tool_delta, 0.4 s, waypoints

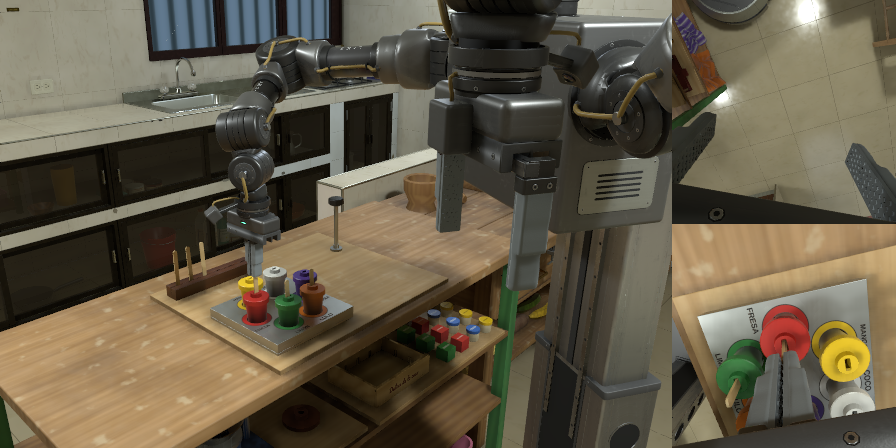R -166 526 1157, -2 100 -2, -73 0 68, 2. L 116 186 461, 0 100 0, 27 0 -96, 110. Base. Camera 677, 0 35 94, 100 0 0

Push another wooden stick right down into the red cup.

R499501532500501500512 L500500500 B500500500
